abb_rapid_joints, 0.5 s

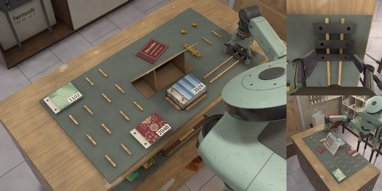R joints 106 98 -83 79 -84 98 -110, 465 -541 28, 0 0 -100, -99 10 0, 100. Torso joints 600. Base. Camera 31 569 1198, 41 -44 -80, -74 -68 -1
MoveAbsJ [106.2,97.7,-83.5,79.3,-83.7,97.7,-110.3], vmax, fine, tool0;
g_MoveTo 99.7;
Set_torso [600.4];
Set_base [0.0,0.0,0.0];

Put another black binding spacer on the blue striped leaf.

MoveAbsJ [106.6,99.6,-81.8,80.8,-81.9,99.4,-108.6], vmax, fine, tool0;
g_MoveTo 90.4;
Set_base [0.1,0.0,0.0];
